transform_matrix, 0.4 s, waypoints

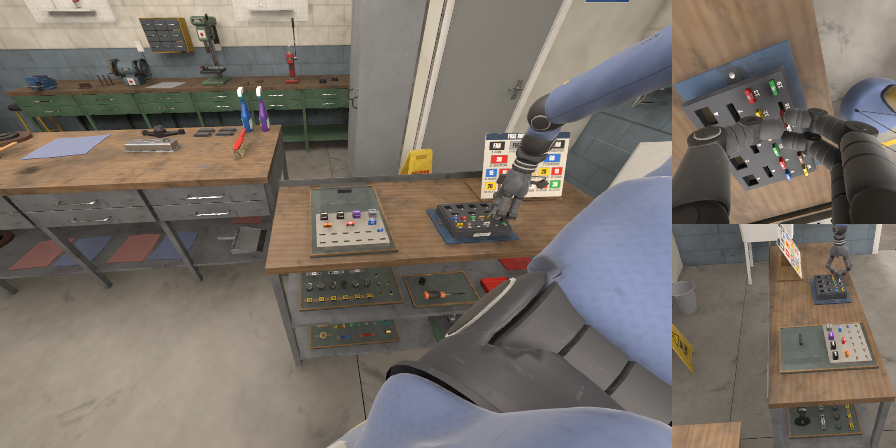R 307 -903 83, 0 7 -100, -57 82 6, 0, tips 0 -12 158, 15 9 160, -15 7 159. Base. Head -37 40. Camera 119 -61 612, 61 -46 -65, -61 -80 0
matrix: -0.822 -0.569 -0.004 0.307 -0.568 0.820 0.066 -0.903 -0.035 0.057 -0.998 0.083; gripper: 0.000; thumb: 0.000 -0.012 0.158; index: 0.015 0.009 0.160; middle: -0.015 0.007 0.159
base: 0.000 0.000 0.000
head: -0.650 0.700

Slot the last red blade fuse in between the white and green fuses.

matrix: -0.822 -0.569 -0.006 0.304 -0.568 0.821 0.061 -0.906 -0.030 0.053 -0.998 0.073; thumb: 0.000 -0.010 0.157; index: 0.015 0.006 0.159
base: 0.000 0.001 0.000
head: -0.648 0.701
